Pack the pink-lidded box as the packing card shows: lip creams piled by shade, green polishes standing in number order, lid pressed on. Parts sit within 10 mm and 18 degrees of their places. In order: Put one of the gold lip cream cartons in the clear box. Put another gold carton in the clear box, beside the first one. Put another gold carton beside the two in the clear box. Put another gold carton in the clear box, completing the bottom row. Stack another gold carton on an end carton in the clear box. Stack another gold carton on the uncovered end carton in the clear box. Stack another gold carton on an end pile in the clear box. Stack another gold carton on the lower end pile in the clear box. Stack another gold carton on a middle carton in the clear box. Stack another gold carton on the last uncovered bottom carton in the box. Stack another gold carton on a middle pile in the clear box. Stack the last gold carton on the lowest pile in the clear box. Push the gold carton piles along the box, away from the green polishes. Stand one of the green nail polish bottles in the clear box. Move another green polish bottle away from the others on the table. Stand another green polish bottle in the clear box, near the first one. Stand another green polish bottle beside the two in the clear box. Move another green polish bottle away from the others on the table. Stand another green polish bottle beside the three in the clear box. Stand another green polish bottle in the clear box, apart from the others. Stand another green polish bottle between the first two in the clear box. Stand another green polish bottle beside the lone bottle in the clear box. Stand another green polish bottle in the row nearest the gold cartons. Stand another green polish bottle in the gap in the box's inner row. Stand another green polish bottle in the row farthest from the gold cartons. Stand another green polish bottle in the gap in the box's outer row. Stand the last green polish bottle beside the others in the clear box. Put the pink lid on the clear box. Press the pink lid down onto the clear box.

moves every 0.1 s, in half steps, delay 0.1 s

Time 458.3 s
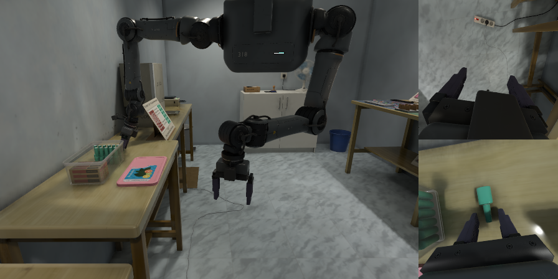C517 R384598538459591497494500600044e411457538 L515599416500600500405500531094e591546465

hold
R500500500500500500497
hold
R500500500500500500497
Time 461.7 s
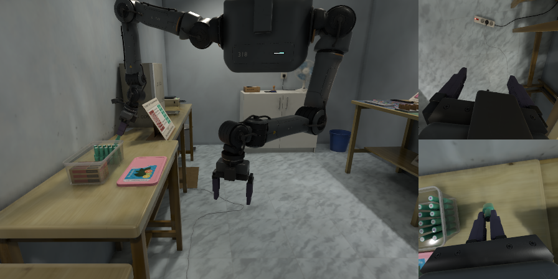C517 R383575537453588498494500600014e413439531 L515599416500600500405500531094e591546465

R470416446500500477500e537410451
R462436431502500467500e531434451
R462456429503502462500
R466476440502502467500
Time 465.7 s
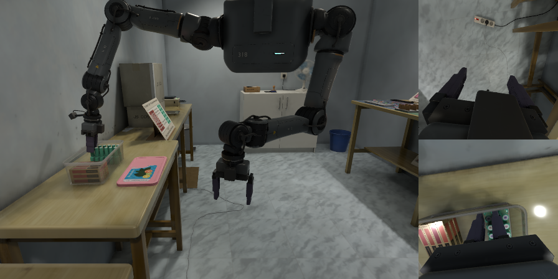C517 R368584493483599499495500600020e410447511 L515599416500600500405500531094e591547465

R502484500
R503468497
R504446499
R511432501500500498497
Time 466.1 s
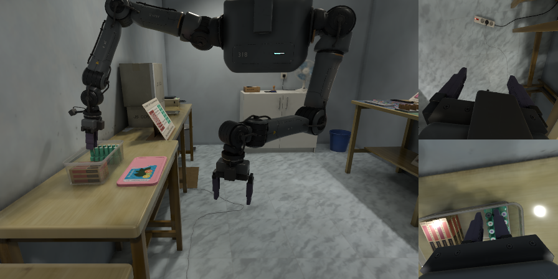C517 R369578493483599499495500600026e410443511 L515599416500600500405500531094e591547465

R521430503501500489500e523434494
R534438504503502481500e523444492
R533460502503502479500e516466496
R527482501501500481497
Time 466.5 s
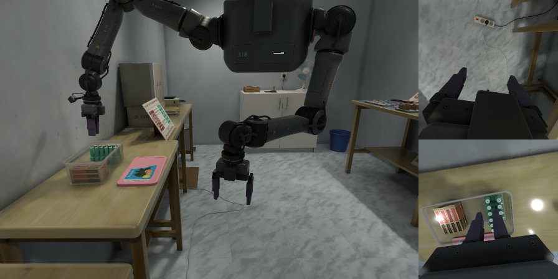C517 R374564494492600500496500600023e415429510 L514599416500600500405500531094e591546465

R516494500501500487500
R506498500
R502500500500500498500
hold
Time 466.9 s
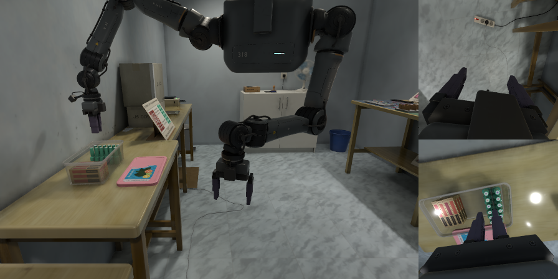C517 R377562494500600500496500600020e416428510 L514599416500600500405500531094e591547465

hold
B500501501
B501507509
B502517524
B503530540
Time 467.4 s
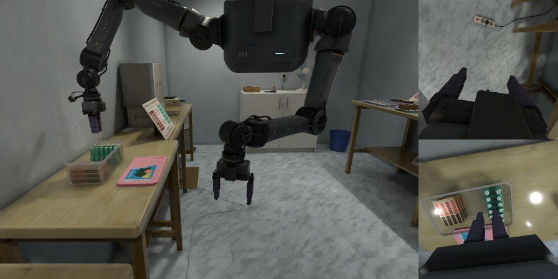C517 R377562492500600500495500600020e417428509 L516599415500600500405500530094e592547465

B504540553
B504546562
B504549566
B504547564
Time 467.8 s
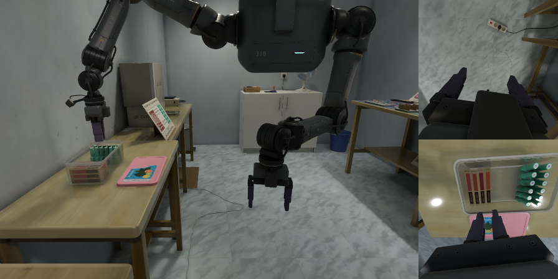C517 R397562458500600500480500598020e433428482 L546599404500600500401500515094e613547465

B504542557
B503534546
B502524532
B501511516
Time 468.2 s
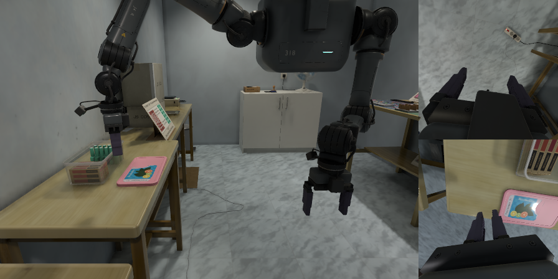C517 R424563427500600500465500593020e457428454 L579599397500600500400500499094e637547469

hold
hold
hold
hold
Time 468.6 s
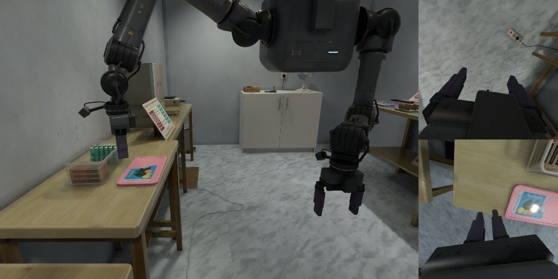C517 R430562420500600500461500592020e461428450 L586599397499600500400499495094e640547470

hold
hold
hold
hold
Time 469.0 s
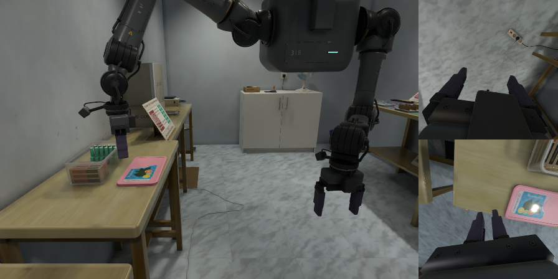C517 R430562420500600500461500592020e461428450 L587599397500600500400500495094e640547470

R488500515
R474500531
R458500547
R445498558
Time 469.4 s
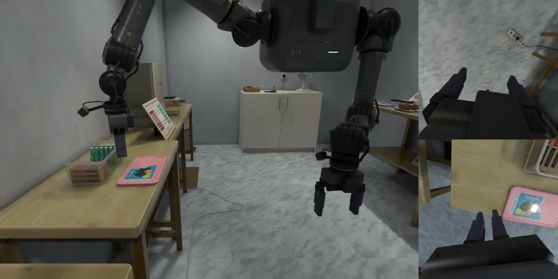C517 R428562423500600500460500592020e460428451 L587599397500600500400500495094e640547470

R435498571
R430498578
R428500582
R426498582
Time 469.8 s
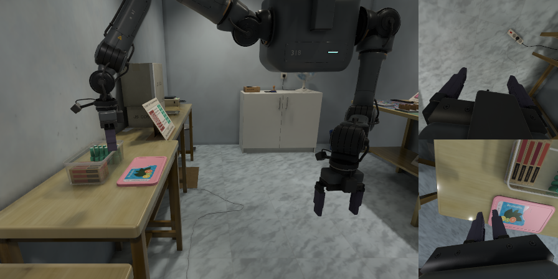C517 R414562438500600500461500592020e457430458 L587599397500600500400500495094e640547470

R428498582
R428498582
R428498582
R428498580
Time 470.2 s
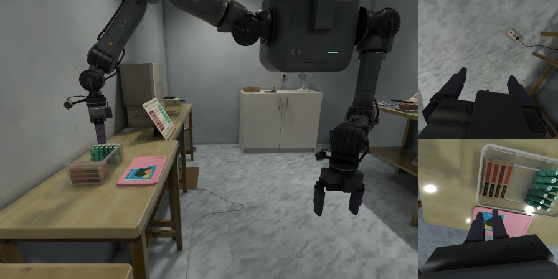C517 R398562456500600500460500592020e453435465 L587599397500600500400500495094e640547470

R430500576
R437500571
R451500556
R463500540
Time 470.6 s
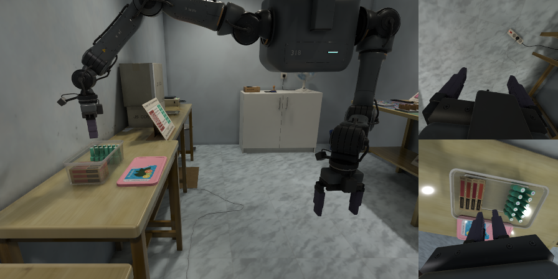C517 R384561472500600500460500592020e448445472 L587599397500600500400500495094e640547470

R477500523
R488500513
hold
hold
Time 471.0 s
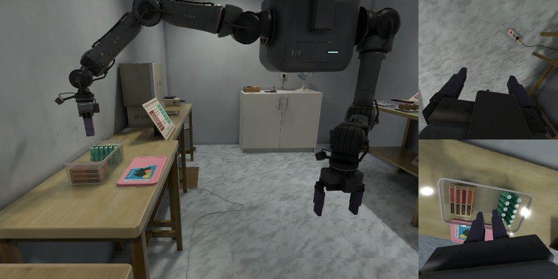C517 R377561480500600500461500592020e447450476 L587599397500600500400500495094e640547470

hold
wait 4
R498500502
hold
hold
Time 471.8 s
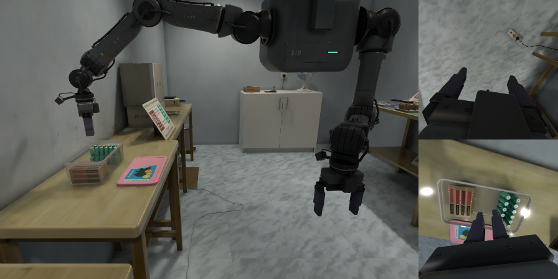C517 R376561480500600500461500592020e447450476 L587599397500600500400500495094e640547470

hold
R520504498500490502500
R544510499500480504500
R569514496501468506500e515452460
R589518495501458508500e520448452
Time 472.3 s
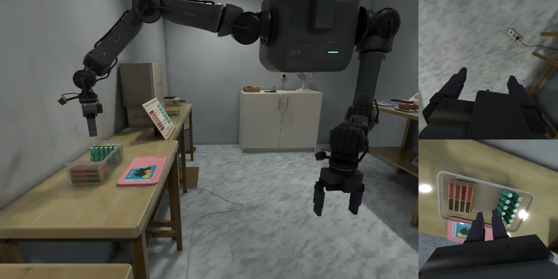C517 R381562480498600500454499589020e448447474 L587599397500600500400500495094e640547470

R605522495503452510500e523446457
R613524496505448513500e523456457
R617526496505446511500
R617528496507446511500
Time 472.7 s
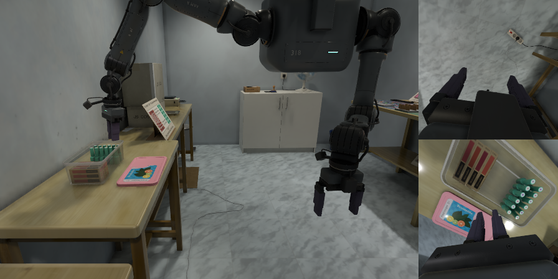C517 R403567479490599500426492567020e453435464 L587599397500600500400500495094e640547470

R617530496509448511500
R615532496509448511500
R609532497509450509500
R601530498509454509500
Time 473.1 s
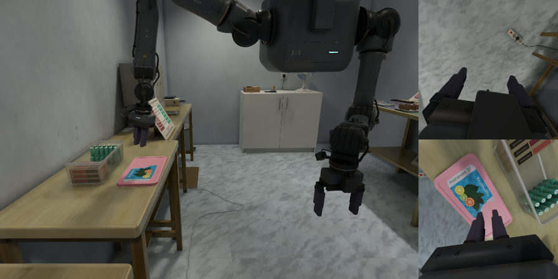C517 R429574478481598500407482531020e455433458 L587599397500600500400500495094e640547470

R583524496509462509500
R563518498507472507500
R536510498504482502500
R516506500502492500500
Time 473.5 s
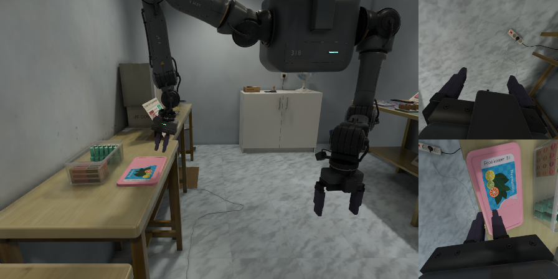C517 R448579477474597499403474501020e454438458 L587599397500600500400500495094e640547470

R504502500
hold
hold
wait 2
R498514498
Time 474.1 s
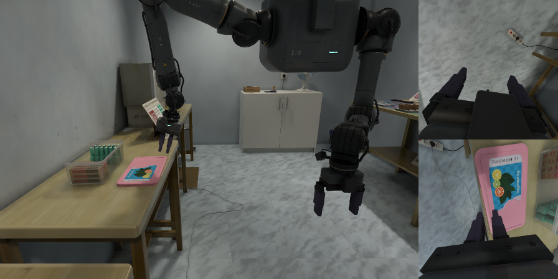C517 R450580477474597499403474497020e453439458 L587599397500600500400500495094e640547470

R496528498
R496544498
R494556497
R492550497
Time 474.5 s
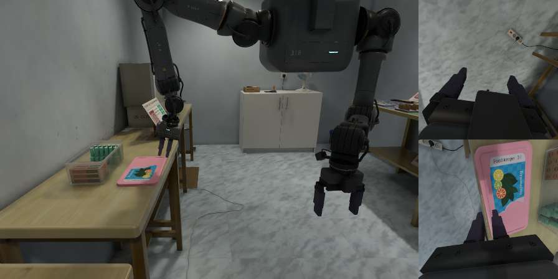C517 R449585477474597499403474497020e451444461 L587599397500600500400500495094e640547470

R492538497
R492532499
R494528499
R496520500
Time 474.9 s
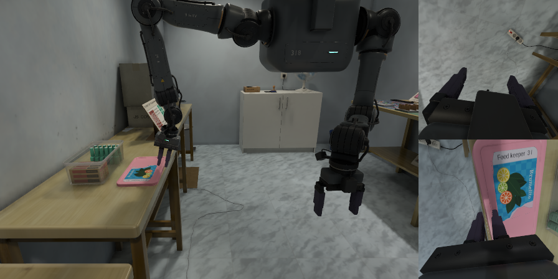C517 R448595476474597499403474497020e448453466 L587599397500600500400500495094e640547470

R496512500
R496506500
hold
hold
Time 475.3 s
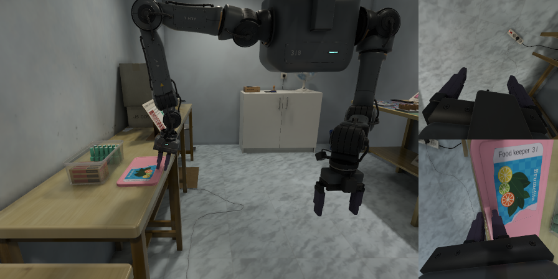C517 R447598476474597499403474497020e447456468 L587599397500600500400500495094e640547470

R502500500500500500480
hold
hold
hold
hold
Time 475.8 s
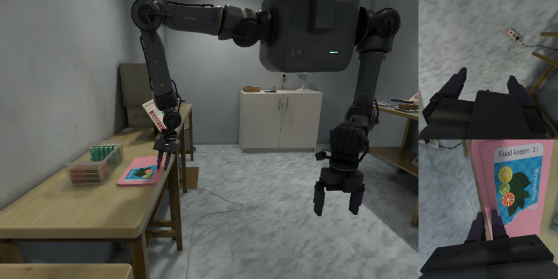C517 R447598476474597499403474497014e447456468 L587599397500600500400500495094e640547470

hold
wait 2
R500500500
R498488500
R494472499
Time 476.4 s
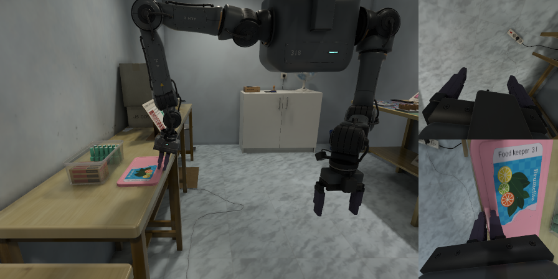C517 R447598476474597499403474497013e447456468 L587599397500600500400500495094e640547470

R488454499
R486438500
R486426500e528432453
R484420498
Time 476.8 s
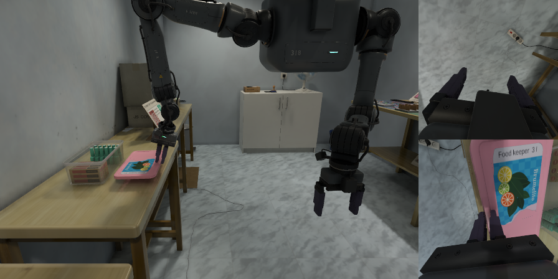C517 R445588476474597500403474497013e450446462 L587599397500600500400500495094e640547470

R482418498
R476420499
R453438502500500502500
R431460504502500504500
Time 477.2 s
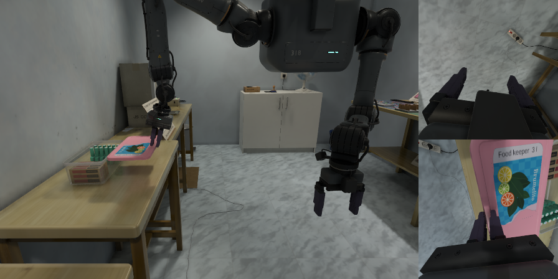C517 R441570476474597499403474497013e458430453 L587599397500600500400500495094e640547470

R415484504502500504500
R407500503501500506500
R407506505503498506500e485526504
R407506505503498506500
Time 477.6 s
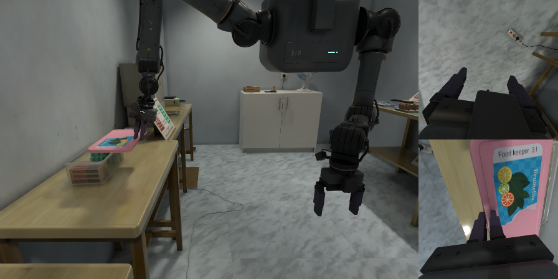C517 R423566477471596500404471497013e459429453 L587599397500600500400500495094e640547470

R413506504501498506500
R421504504501500506500
R437502502502500504500
R458502501
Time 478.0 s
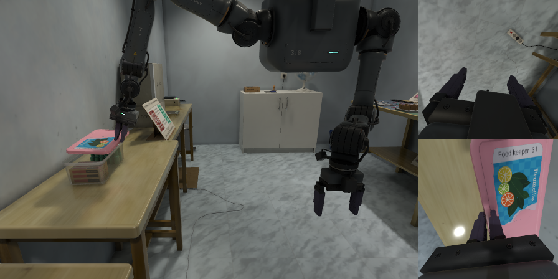C517 R404567478468595502405468496013e456434456 L587599397500600500400500495094e640547470

R476502501
R488500501500500502500
R496500500
hold
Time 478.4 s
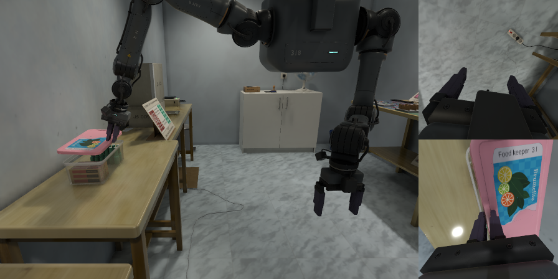C517 R397567478467594502406467495013e454437457 L587599397500600500400500495094e640547470

hold
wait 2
R508508499
R514518500500498500500
R514526500500498498500
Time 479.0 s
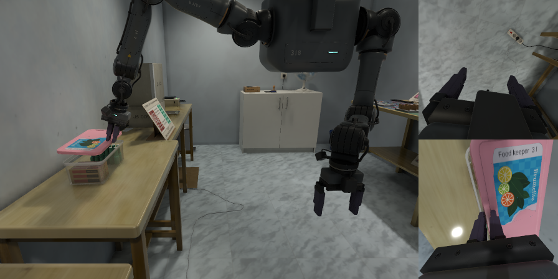C517 R398568478467594502406467495013e454437457 L587599397500600500400500495094e640547470

R508530501
R502526500
R500518500
R498510500498500500500
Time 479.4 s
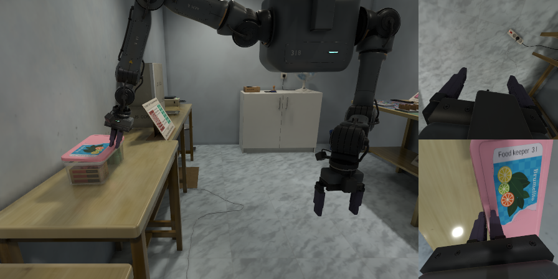C517 R400574478468595502406468495013e452441459 L587599397500600500400500495094e640547470

R496504503
R495502505
R496502503500500498500
R498502502499500494500
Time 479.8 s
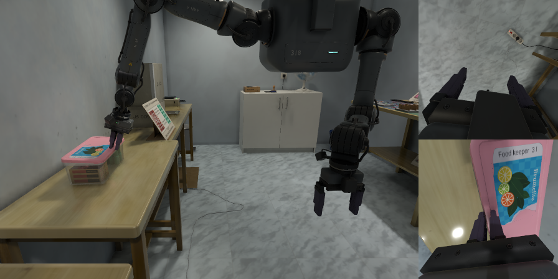C517 R399576478468595501405468495013e451442460 L587599397500600500400500495094e640547470

R498502502499500494500
R498504502499502494500
R500504502497502494500
hold
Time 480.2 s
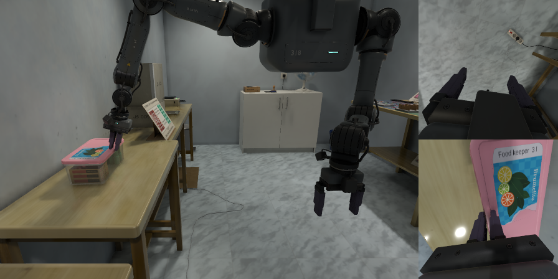C517 R399576478473596500404473495013e451443461 L587599397500600500400500495094e640547470

R500502502500500500500
hold
R500500502
R500500502500500500514
R500500502500500500509
hold
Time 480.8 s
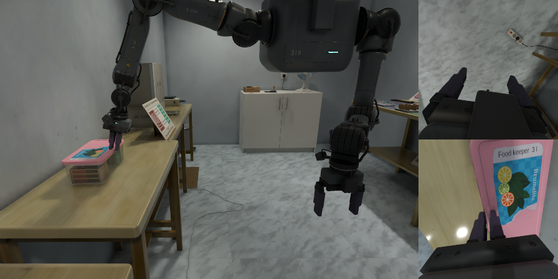C517 R399577478474597498403474495013e451444462 L587599397500600500400500495094e640547470

hold
hold
hold
R500498498
R500484500
